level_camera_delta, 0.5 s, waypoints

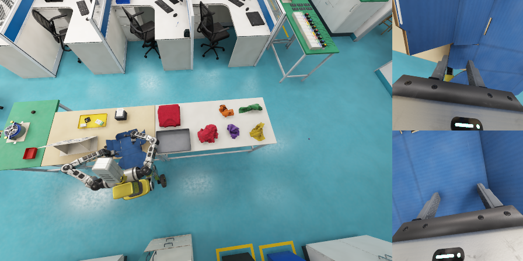R -730 1664 462, -40 91 -12, -29 0 96, 84. L -885 1640 275, 13 99 4, 94 -14 30, 42. Base. Camera 1682, 3 94 34, 100 -4 0

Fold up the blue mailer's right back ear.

R500515500500502499500 L535472513506501483498
